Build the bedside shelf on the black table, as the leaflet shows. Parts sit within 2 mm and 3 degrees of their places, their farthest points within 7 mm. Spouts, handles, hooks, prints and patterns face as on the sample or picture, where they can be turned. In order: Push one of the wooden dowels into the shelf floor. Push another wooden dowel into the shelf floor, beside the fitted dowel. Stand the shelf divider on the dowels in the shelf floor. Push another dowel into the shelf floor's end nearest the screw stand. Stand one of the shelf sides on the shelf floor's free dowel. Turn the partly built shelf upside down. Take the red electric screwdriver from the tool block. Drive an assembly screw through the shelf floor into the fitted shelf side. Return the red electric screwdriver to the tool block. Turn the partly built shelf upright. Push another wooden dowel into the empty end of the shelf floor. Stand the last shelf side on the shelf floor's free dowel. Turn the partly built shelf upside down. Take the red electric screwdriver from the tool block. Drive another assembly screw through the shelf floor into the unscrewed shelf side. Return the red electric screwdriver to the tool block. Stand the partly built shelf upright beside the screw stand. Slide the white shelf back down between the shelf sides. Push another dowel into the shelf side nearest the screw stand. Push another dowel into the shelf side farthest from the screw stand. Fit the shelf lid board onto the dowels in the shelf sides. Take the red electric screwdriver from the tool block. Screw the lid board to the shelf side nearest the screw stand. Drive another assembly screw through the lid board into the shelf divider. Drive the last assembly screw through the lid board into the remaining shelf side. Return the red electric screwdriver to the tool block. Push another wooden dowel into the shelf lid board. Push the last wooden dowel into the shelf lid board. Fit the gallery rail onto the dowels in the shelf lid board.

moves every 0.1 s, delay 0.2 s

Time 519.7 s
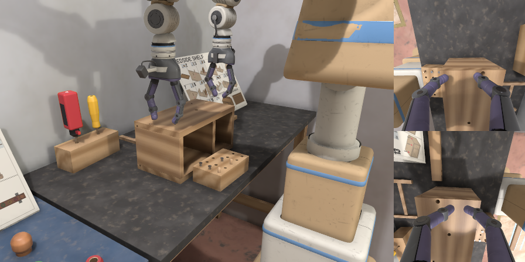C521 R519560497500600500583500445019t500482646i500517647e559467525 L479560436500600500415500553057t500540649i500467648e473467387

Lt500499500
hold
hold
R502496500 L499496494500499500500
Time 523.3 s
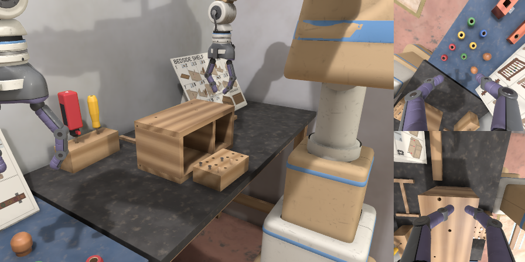C521 R519555497500600500583500445020t500482646i500518647e560465526 L436549352500600500401500487062t500540646i500461647e484467335

R502476500e499486499 L502475501e497479504
R502478500e499486499 L502477501e497479505
R502479500e499485498 L502478500e497479505
R502479501e499486498 L502479500e497480504
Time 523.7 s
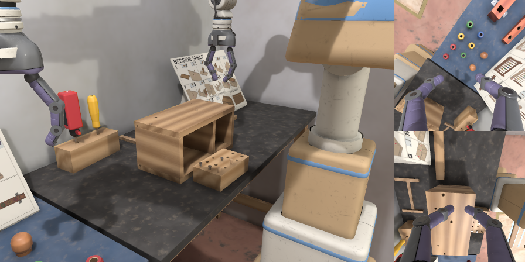C521 R519546497500600500583500445020t500482646i500518647e560459527 L436540352500600500401500487062t500540646i500461647e484459335

R502483500e499489498 L502483501e497481504
R502491500e499496497 L503490501
Re499501497
hold
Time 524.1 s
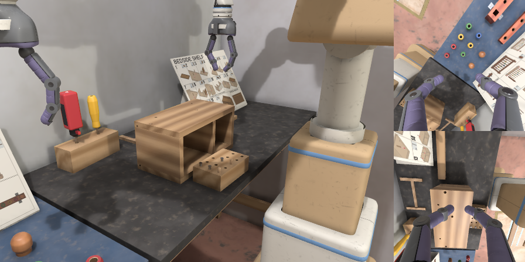C521 R519538497500600500583500445020t500482646i500518647e560454527 L436533352500600500401500487062t500540646i500461647e484451335

hold
hold
L502498500
B499501495
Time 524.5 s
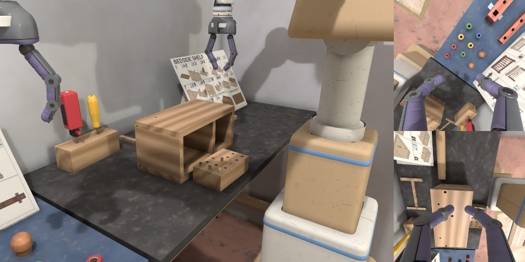C521 R519539497500600500583500445020t500482646i500518647e560455527 L436533352500600500401500487062t500540646i500461647e484452335

B499503485
B498506473
B496509462
B495511451
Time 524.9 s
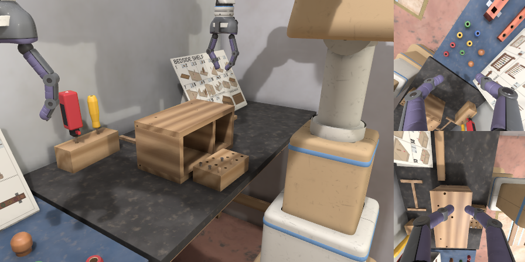C521 R521539499500600500581500441020t500482646i500518647e563455527 L432533357500600500400500491062t500540646i500461647e480452338

B495513441
B495515434
B494516427
B493517424
